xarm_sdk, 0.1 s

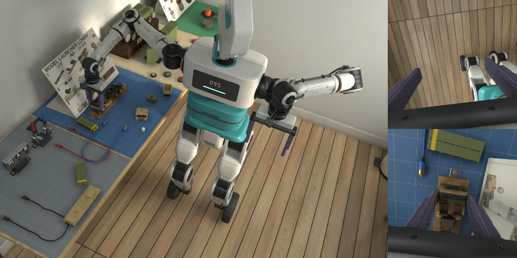R 181 -599 843, 0 0 -100, -1 -100 0, 57. L 339 282 1184, 0 0 -100, 0 -100 0, 128. Base. Camera 1269 308 2191, -64 -21 -74, -40 91 9
right.set_servo_cartesian([181.4, -599.0, 842.8, 179.9, -0.2, -0.6])
right.set_gripper_position(377)
left.set_servo_cartesian([338.8, 282.0, 1183.6, 180.0, 0.0, 0.0])
left.set_gripper_position(850)
base.move(0.0, 0.0, 0.0)

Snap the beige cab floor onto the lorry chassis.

right.set_servo_cartesian([181.4, -599.0, 831.8, 180.0, -0.2, -0.6])
right.set_gripper_position(314)
left.set_servo_cartesian([339.1, 281.3, 1183.7, 180.0, 0.0, 0.0])
